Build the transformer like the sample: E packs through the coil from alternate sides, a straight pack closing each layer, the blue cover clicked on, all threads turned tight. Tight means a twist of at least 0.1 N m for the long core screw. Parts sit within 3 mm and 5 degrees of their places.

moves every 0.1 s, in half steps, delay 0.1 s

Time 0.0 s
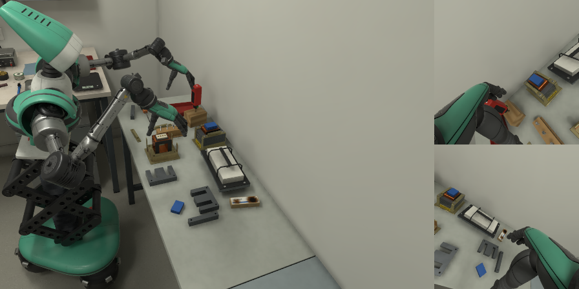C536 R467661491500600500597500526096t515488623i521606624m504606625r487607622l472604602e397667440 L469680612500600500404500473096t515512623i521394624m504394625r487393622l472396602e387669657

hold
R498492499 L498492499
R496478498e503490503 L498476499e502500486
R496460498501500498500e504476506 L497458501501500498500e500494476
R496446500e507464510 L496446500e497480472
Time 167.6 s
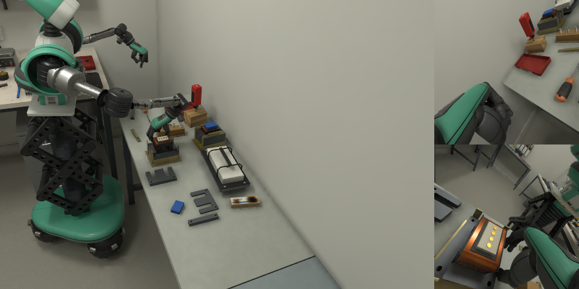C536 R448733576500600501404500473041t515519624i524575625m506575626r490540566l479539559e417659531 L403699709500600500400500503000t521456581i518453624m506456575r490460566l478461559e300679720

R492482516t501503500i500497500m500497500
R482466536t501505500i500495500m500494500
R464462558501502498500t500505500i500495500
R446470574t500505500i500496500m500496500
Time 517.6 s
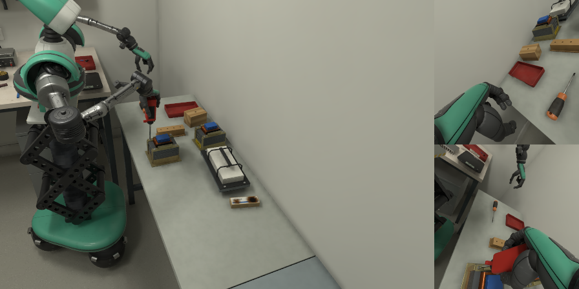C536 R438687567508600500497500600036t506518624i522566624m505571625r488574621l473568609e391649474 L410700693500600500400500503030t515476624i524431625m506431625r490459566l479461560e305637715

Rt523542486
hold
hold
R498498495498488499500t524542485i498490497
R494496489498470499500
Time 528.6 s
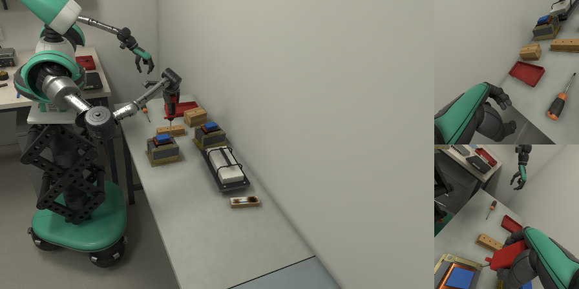C536 R460687576507600502467501594036t518521624i521572626m504573625r487572620l473568609e412659494 L411700693500600500400500503030t515476624i524431625m506431625r490459566l479461560e305637715

R500494491498460499500
R501492494500464500500t510535486i499479494r501494499
R502492496500470500500t506534487
R503490499498476499500t502534488i500477494r500496499
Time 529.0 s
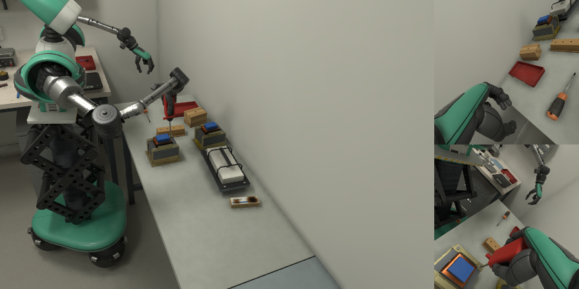C536 R460687575506600504443500582034t527523624i519573626m503570625r488567619l473568609e415659500 L411700693500600500400500503030t515476624i524431625m506431625r490459566l479461560e305637715

R499490502498484499500t498534488r500496499
R498488504498490499500
R499490502t494533488m501492498
R499492502t492533488r501497500
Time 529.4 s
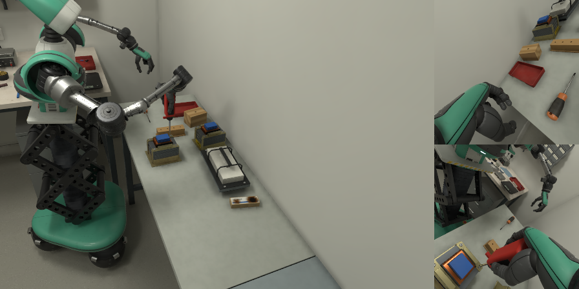C536 R460686575506600504437501578033t528523624i519573626m503570625r487565619l473568609e417659502 L410700693500600500400500503030t515476624i524431625m506431625r490459566l479461560e305637715

hold
Rt491533488m501491497
hold
Rt490533488m501490496r501495498
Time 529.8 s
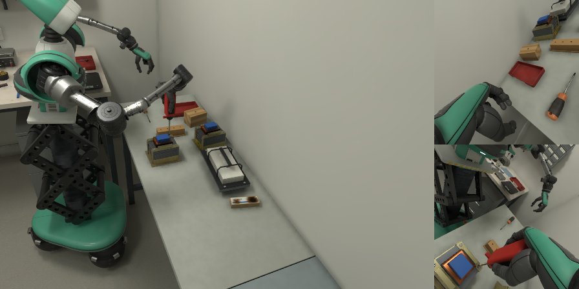C536 R460685576506600503438501578034t524522624i519573626m503570625r487567620l473568609e417659503 L411700693500600500400500503030t515476624i524431625m506431625r490459566l479461560e305637715

R498490499
R500478500t491534487i501478494
R504460511500508500500e506482505
R512444532500520500500e514474517
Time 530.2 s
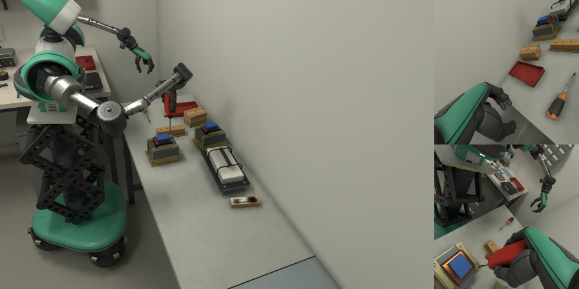C536 R461680577506600503441501581036t517520624i520571626m504571625r487570620l473568609e418657503 L411700693500600500400500503030t515476624i524431625m506431625r490459566l479461560e305637715

R522454558498536499500t496536487i501481495r501494498
R532486583498552499500
R538514594500562500500
R541520598501564498500
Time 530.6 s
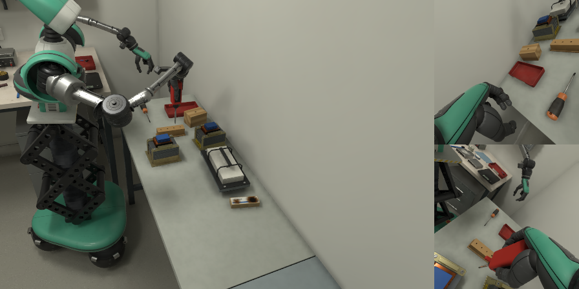C536 R467677592507600500470502595036t515520624i521571626m504572625r487571620l473568609e422655511 L410700693500600500400500503030t515476624i524431625m506431625r490459566l479461560e305636715

R540520600499564497500
R540520600499564497500
R540520600501564498500e517490563
R540518600501564498500
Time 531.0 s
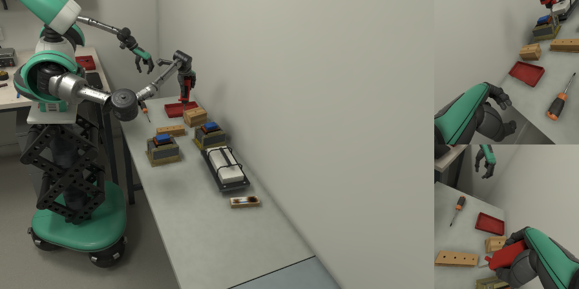C536 R476682613506600496517503599036t515520624i521571626m504572625r487572620l473568609e426654524 L411700693500600500400500503030t515476624i524431625m506431625r490459566l479461560e305637715

R540518600499566497500
R540520600499566497500
R536518589499558497500
R527512570501544498500
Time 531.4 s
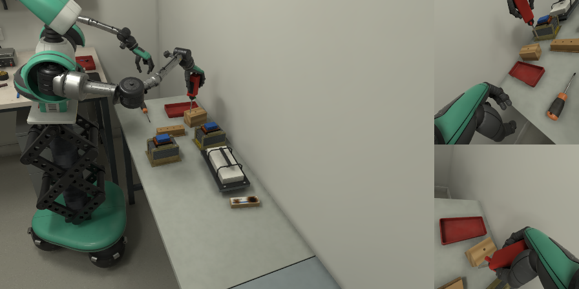C536 R485686635503600492562504579036t515520624i521571626m504572625r487572620l473568609e428651544 L411700693500600500400500503030t515476624i524431625m506431625r490459566l479461560e305637715

R516506542501528498500
R508502517
R502498501499504497500
hold
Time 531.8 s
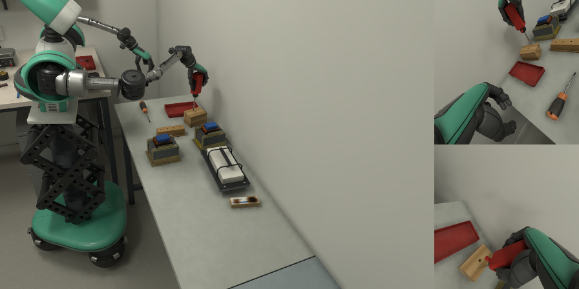C536 R487687638503600492569504573036t515520624i521571626m504572625r487572620l473568609e427650552 L411700693500600500400500503030t515476624i524431625m506431625r490459566l479461560e305637715

R498498499501500498500
R500498500
hold
R502500505501508498500
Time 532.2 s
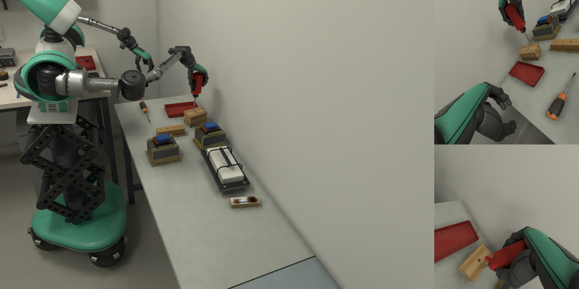C536 R487687639503600493569503573036t515520624i521571626m504572625r487572620l473568609e427650552 L411700693500600500400500503030t515476624i524431625m506431625r490459566l479461560e305637715

R503504517502524496500
R505508522503530495500
R506510520503528495500
R505514513504518495500
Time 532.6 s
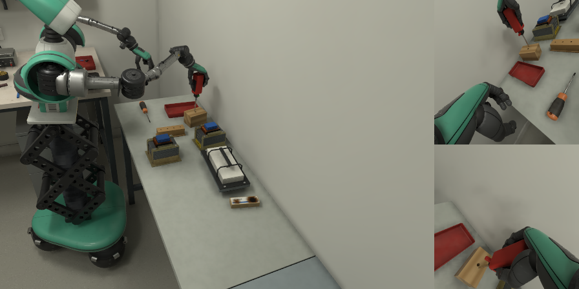C536 R488690643505600494582499557036t515520624i521571626m504572625r487572620l473568609e426650556 L410700693500600500400500503030t515476624i524431625m506431625r490459566l479461560e305637715

R502518505502508496500
R503516499
R501506498500500500500
hold
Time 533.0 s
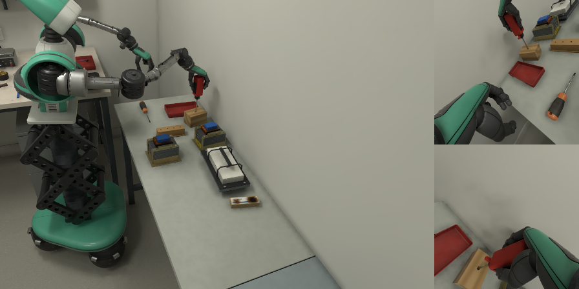C536 R489693643506600494583499556036t515520624i521570626m504572625r487572620l473568609e425652557 L411700693500600500400500503030t515476624i524431625m506431625r490459566l479461560e305637715

hold
R498518499e500502500
R498540499e498512499
R500552500e497520501
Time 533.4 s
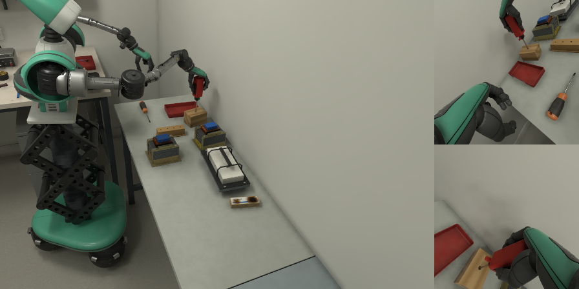C536 R489697643506600494583499556036t515520624i521571626m504572625r487572620l473568609e425653557 L410700693500600500400500503030t515476624i524431625m506431625r490459566l479461560e305636715

R500550500
R500538500
R500524500
R500512500
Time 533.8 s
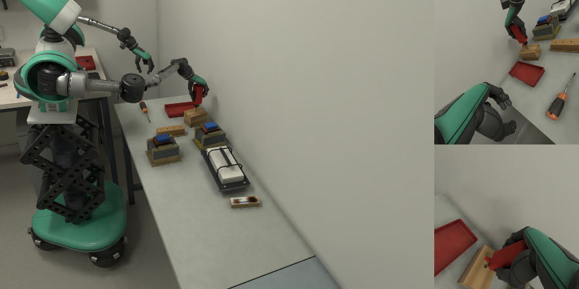C536 R489706643506600494583499556036t515520624i521570626m504572625r487572620l473568609e424657557 L410700693500600500400500503030t515476624i524431625m506431625r490459566l479461560e305637715

hold
hold
R500500500t499528492i499486496m500492497r501495499
Rt499510498i500495499m500497499r500498500
Rt500499500i500501500m500501500r500501500
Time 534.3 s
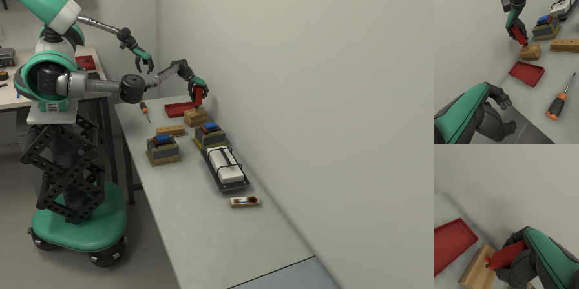C536 R489707643506600494583499556037t515519624i521571626m504572625r488572621l473568609e424657558 L410700693500600500400500503030t515476624i524431625m506431625r490459566l479461560e305637715

Rt500499500i500501500m500501500r500501500l500502500
R500498500t500499500i500502500m500502500r500502500l500503500
Rt500499500i500502500m500503500r500503500l500504500
Rt500496500i500505500m500505500r500506500l500507500
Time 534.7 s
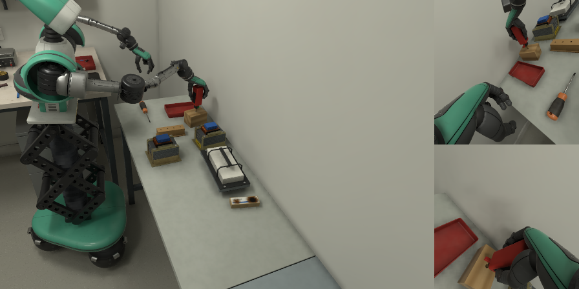C536 R489707643506600494583498556043t515516624i521573626m504575626r487575621l473572609e424657558 L410700693500600500400500503030t515476624i524431625m506431625r490459566l479461560e305637715

Rt500491500i500510500m500510500r500511501l500513500
Rt500489500i500514500m500514500r500515501l500517500
Rm500510500l500511500
Rm500504500r500505500
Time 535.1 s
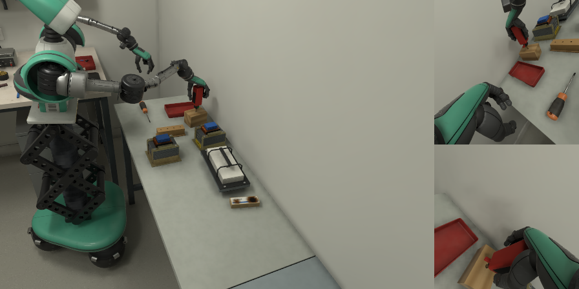C536 R489707643506600494583498556066t515506625i521587626m504588626r487589622l472589609e424657558 L410700693500600500400500503030t515476624i524431625m506431625r490459566l479461560e305637715

Rt500499500r500499500l500501500
Rl500502499
Rr500499500
hold
hold
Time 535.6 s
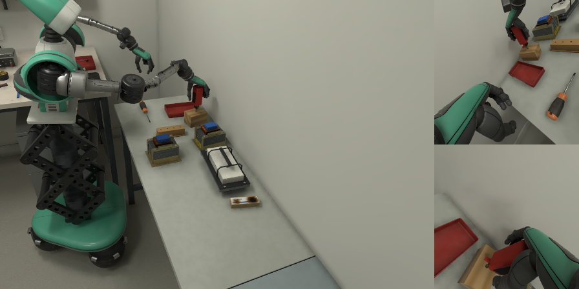C536 R489707643506600494583498556068t515505625i521588626m504588626r487589622l473588610e424657558 L410700693500600500400500503030t515476624i524431625m506431625r490459566l479461560e305637715

Rl499503499
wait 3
R500496500
R500484500
R500468500
R500448500
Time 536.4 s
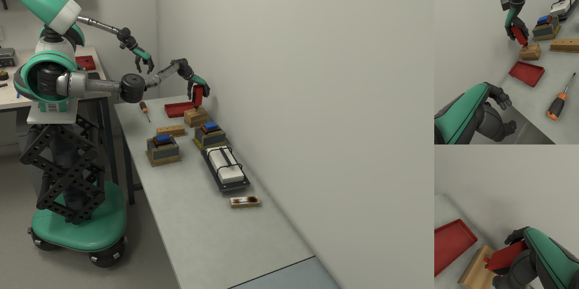C536 R489702643506600494583498556068t515505625i521588626m504588626r487589622l473588610e425656558 L410700693500600500400500503030t515476624i524431625m506431625r490459566l479461560e305637715

R500434500
R500426500
R498426499
R500422500e502458505
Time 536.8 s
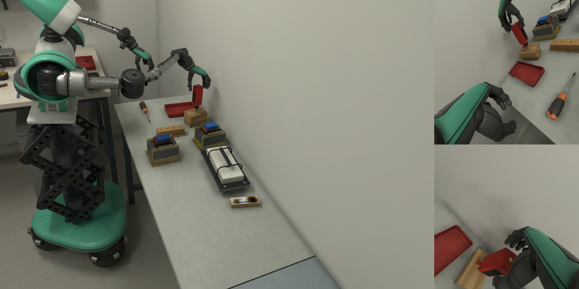C536 R489687643506600494583498556068t515505625i521588626m504588626r487589622l473588610e425650558 L410700693500600500400500503030t515476624i524431625m506431625r490459566l479461560e305637715

R500422500
R501436498
R500454500
R500476500
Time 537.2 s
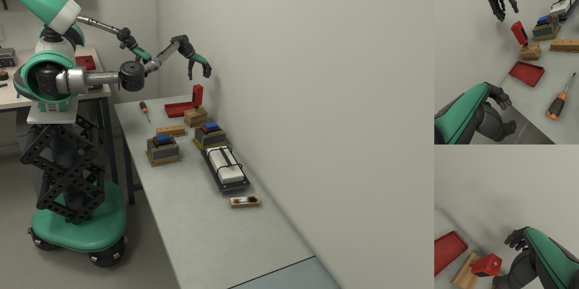C536 R489675643506600494583498556068t515505625i521588626m504588626r487589622l473588610e425643559 L410700693500600500400500503030t515476624i524431625m506431625r490459566l479461560e305637715

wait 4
R501500498
hold
R501500498
hold
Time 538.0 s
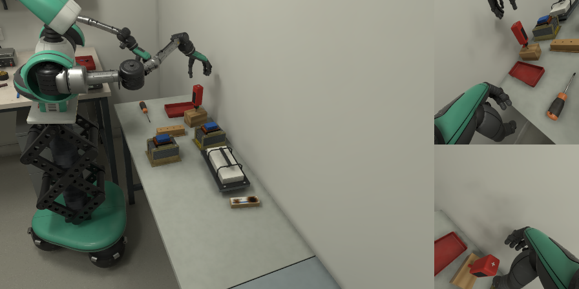C536 R489674643506600494583498556068t515505625i521588626m504588626r487589622l473588610e425642559 L410700693500600500400500503030t515476624i524431625m506431625r490459566l479461560e305637715

hold
R495502478
R489504451
R484506420501500503500
R480508399503502503500e512516387
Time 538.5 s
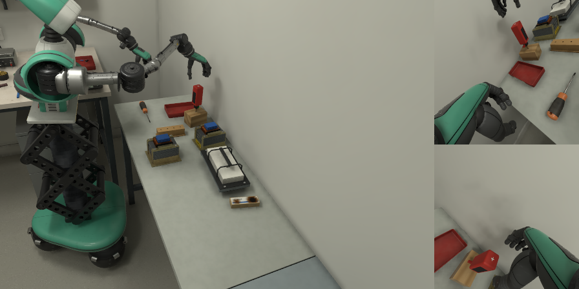C536 R487675637506600494583498556068t515505625i521588626m504588626r487589622l473588610e428645548 L410700693500600500400500503030t515476624i524431625m506431625r490459566l479461560e305637715

R477510388
R476510390501500503500
R476510390501500503500
R476508390501500503500
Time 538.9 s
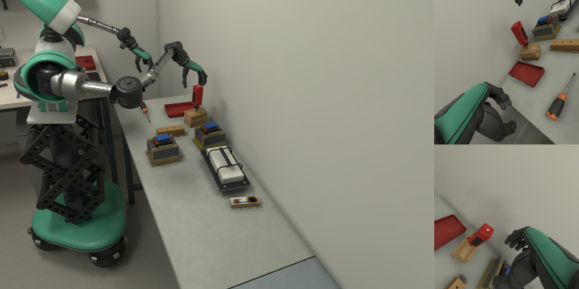C536 R483677614505600496583498555068t515505625i521588626m504588626r487589622l473588610e426649522 L410700693500600500400500503030t515476624i524431625m506431625r490459566l479461560e305636715

R476510390500500504500
R476510390502500505500e460502400
R478510391e451498401
R478508391501500503500
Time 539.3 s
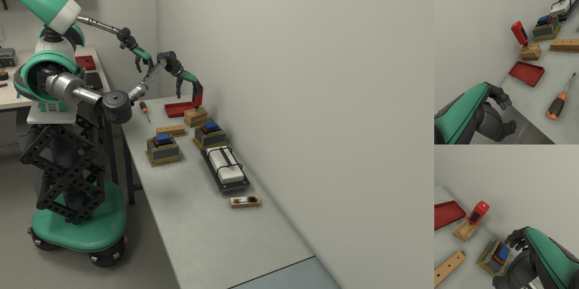C536 R477680587503600498584499555068t515505625i521588626m504588626r487589622l473588610e418650500 L410700693500600500400500503030t515476624i524431625m506431625r490459566l479461560e305637715

R478508391501500503500
R476510390501502503500
R476510390501502503500
R478510391501500503500
